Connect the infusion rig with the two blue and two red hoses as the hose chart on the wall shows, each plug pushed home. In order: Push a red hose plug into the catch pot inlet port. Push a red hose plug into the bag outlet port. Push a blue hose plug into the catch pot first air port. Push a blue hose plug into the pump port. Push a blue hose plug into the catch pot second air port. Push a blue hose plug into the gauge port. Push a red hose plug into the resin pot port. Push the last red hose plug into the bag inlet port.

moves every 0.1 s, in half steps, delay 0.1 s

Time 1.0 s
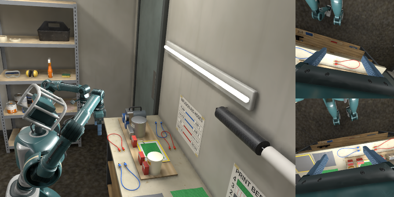C522 R440686569500600500468500595110e426648497 L404711643501600500467501594110e334665670

hold
R500494500 L500494500
R500480500e500482500 L500480500e500482500
R500464500e500464500 L500464500e500464500
R500454500e500454500 L500454500e500454500
R500456500e500456500 L500456500e500456500
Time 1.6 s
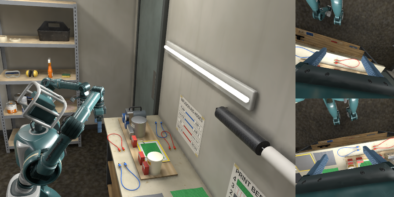C522 R440679569500600500468500595110e425642497 L404704643501600500467501594110e334659670

R500462500e502458499 L500462500e500458500
R500478500e502470499 L500478500e499472503
R500492500
L500500500
hold
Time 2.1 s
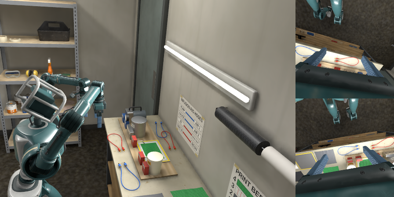C522 R440674569500600500468500595110e426635497 L404699643501600500467501594110e334653670

hold
hold
B504501499
B516504495
B532508491
B544511488
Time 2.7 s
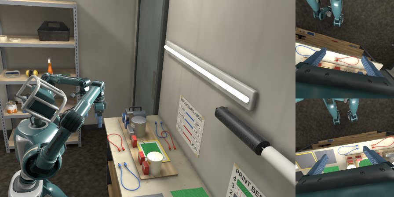C522 R445673571501600501469500595110e430635500 L410698646501600500468500595110e341653674

B546511488
B538509489
B523506493
hold
hold
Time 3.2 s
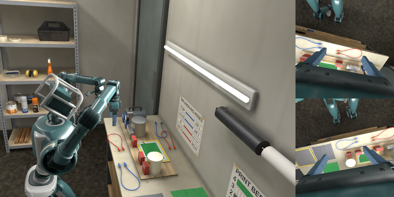C522 R461674578500600500472500596110e443635507 L428699654500600499471501596110e359653683

hold
hold
hold
hold
hold
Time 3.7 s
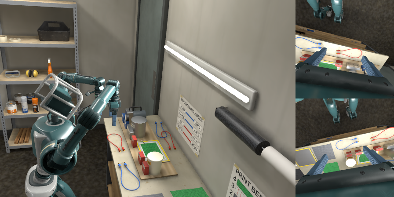C522 R460674578500600500472500596110e442635506 L427699653501600500471501596110e358653683

hold
L501500502
L500498504499500498500
L499498510496500497500e490506503
L498496517495500496500e481508503
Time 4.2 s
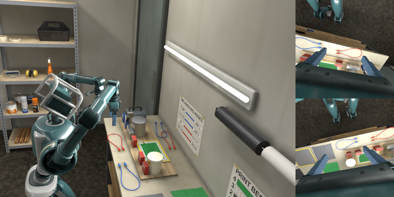C522 R460674578500600500472500596110e442635506 L427699654502600499471502596110e358653683

L496496523494498494500e478512505
L497494527493498492500e474518507
L495494532491500491500e471524509
L495494537490500490500e466528509
L494498540489502488500e466532512
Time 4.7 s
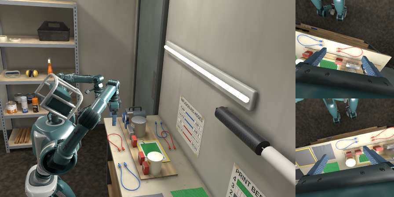C522 R460674578500600500472500596110e442636506 L426697662509599491471511595110e350659685

L494500544488502486500e464538513
L495502546485504485500e466544514
L494506544484506484500e469550515
L498512542483508482500e473556517
L501518538485512481500e480558518
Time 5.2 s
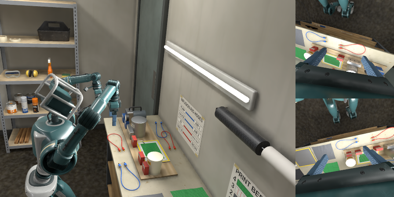C522 R460674578500600500472500596110e442635506 L425699673523594476479529594110e342672690

L506522536485514481500e486558517
L511524533485518481500
L517528527485520481500
L524532519487522480500e512562518
L531532511488526479500e522562520
